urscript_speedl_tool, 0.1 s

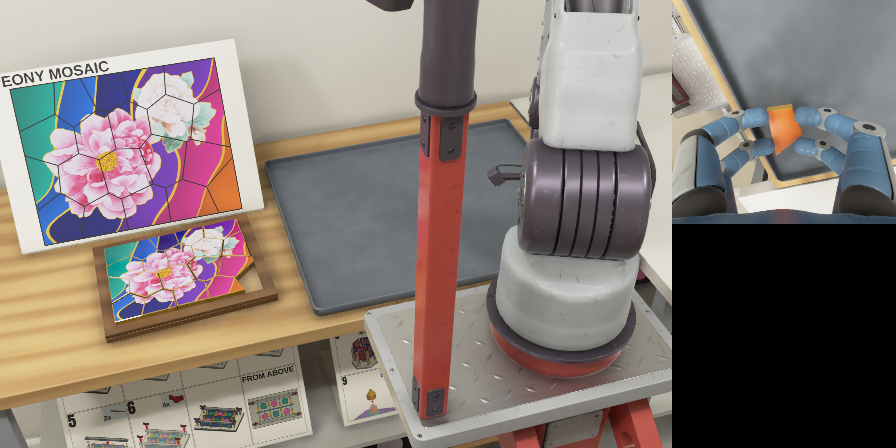R 296 871 1027, 0 100 0, 2 0 100, 25, tips 18 -22 130, 18 19 130, -18 19 130, -18 -18 130. Base. Camera 903, -2 63 78, 100 4 0

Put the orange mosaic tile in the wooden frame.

speedl(in_tool([0.133, 0.047, -0.038, -0.01, 0.00, -0.51]), a=5)
rq_move(234)
set_thumb([0.000, 0.000, 0.000])
set_index([0.000, 0.000, 0.000])
set_middle([0.000, 0.000, 0.000])
set_ring([0.000, 0.000, 0.000])
set_base([0.000, 0.000, 0.00])
